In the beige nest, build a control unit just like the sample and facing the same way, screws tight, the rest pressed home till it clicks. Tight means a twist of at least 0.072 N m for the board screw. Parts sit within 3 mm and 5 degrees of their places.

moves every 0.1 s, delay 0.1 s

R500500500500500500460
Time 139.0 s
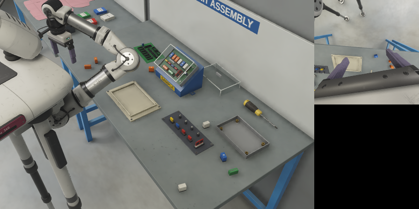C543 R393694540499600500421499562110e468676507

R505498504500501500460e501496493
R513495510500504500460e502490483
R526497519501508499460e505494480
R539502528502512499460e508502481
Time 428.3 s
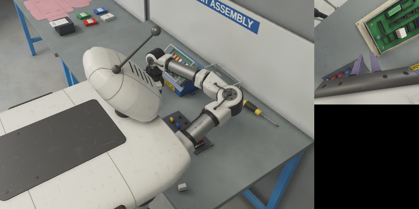C543 R491737513490599499481499598021e561684454

R533503482499549496500e516496468
R533506482498549496500e515502471
R532509483498547496500e512500473
R527513485498542497500
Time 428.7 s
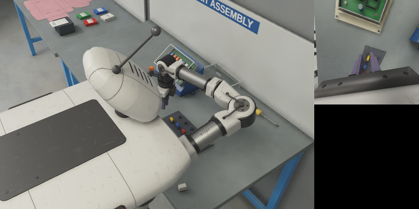C543 R505739506496600502551500586021e569684440

R520516488498535498500e506500484
R511514493498522498500e506511495
R505510497499511499500e504513501
R501505500e502508502
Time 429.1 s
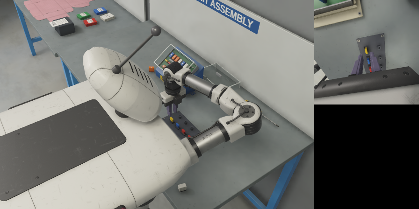C543 R513745502500600500583500556021e572685433

R500502500
hold
hold
R500500500
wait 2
R499511500
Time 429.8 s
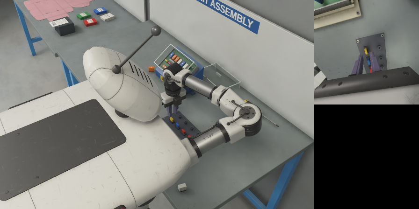C543 R513746502500600500584500555021e573687434

R498521500500501500500
R498523500
R499517500
R500510500
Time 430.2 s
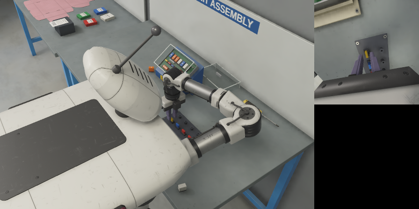C543 R512753502500600500584500554021e573690435

R500504500
hold
hold
R500500500500500500479
hold
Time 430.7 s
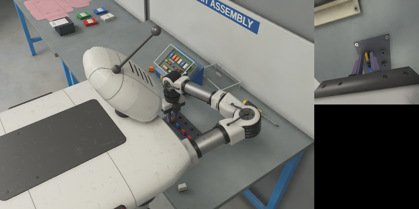C543 R512755502500600500584500554021e573691435

hold
hold
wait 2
R500499500
R500491500
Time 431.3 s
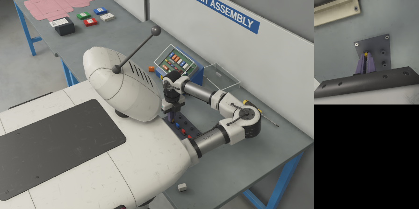C543 R512755502500600500584500554006e573691435

R499481502
R492472508
R482469516499500500500
R469474527
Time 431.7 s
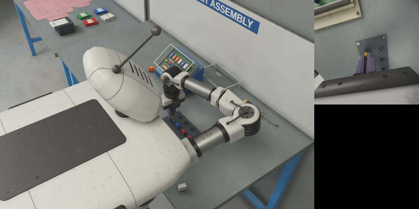C543 R511748503500600500584500554006e572688436

R460481535
R456488539
R455491540
R454493541
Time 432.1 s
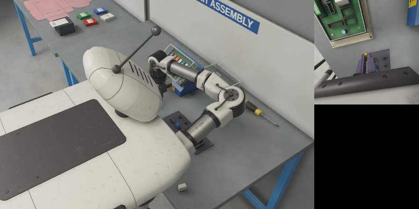C543 R495739517500600499584501554006e560683454

R454494541
R455494541
R455494540
R454497540501499500500
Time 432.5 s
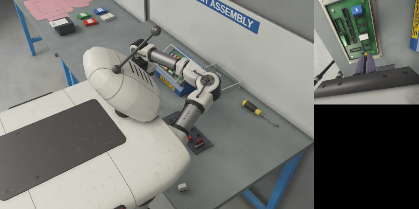C543 R475736534500600499584501554006e541682473

R456502539
R464511533
R474518524
R486516514
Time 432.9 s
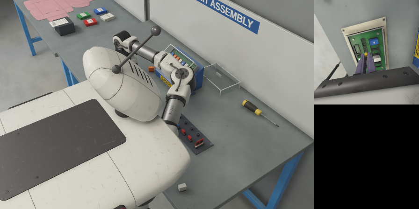C543 R456737549500600498584501555006e520685486

R495511506
R500506501
hold
hold
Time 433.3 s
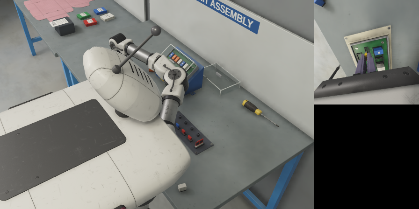C543 R452742553500600499584501555006e515688488

hold
hold
R501510500
R501518500501500500500
R500516500
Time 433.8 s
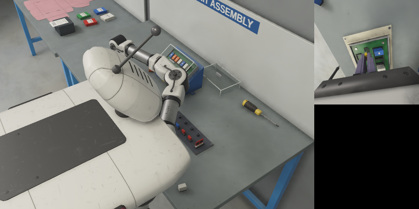C543 R453744553500600499584500555006e516689488

R499509500
R499507500
R500507500
R500507500
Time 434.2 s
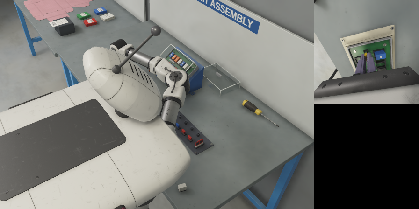C543 R452749553500600500584500555006e517691488

R500508500
R500509500
R500510500
hold
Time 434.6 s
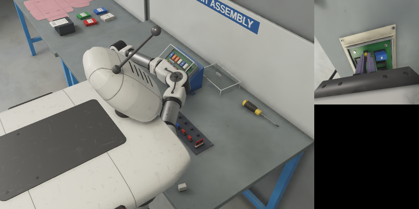C543 R452750553500600501584500555006e517692488

hold
R500503500
R500501500499499500514
R500500500499499500506
R500500500500500500500
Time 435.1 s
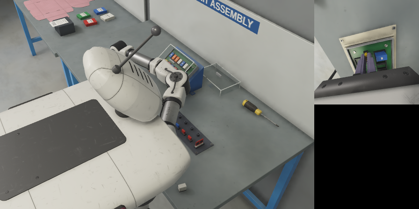C543 R452751553500600500583500555006e517692489

hold
hold
hold
R500498500
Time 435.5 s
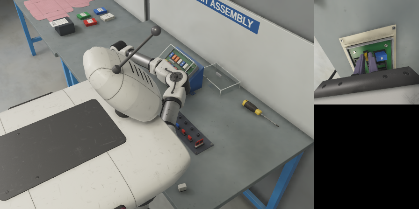C543 R453751553500600500583500555012e517692489

R500490500
R502480499
R510472490
R521470479
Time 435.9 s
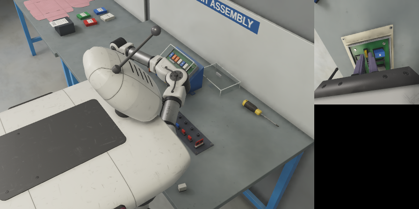C543 R453745552500600500583500555012e517690488

R534478467
R542488459500500500509
R547495455
R547499454
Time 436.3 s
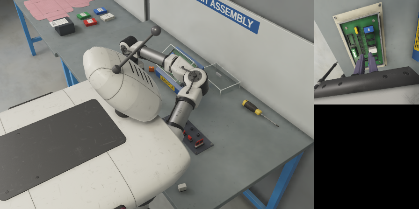C543 R468737538500600501583500555013e533683478

R547500453e548498458
R547500453
R547501454
R546501454
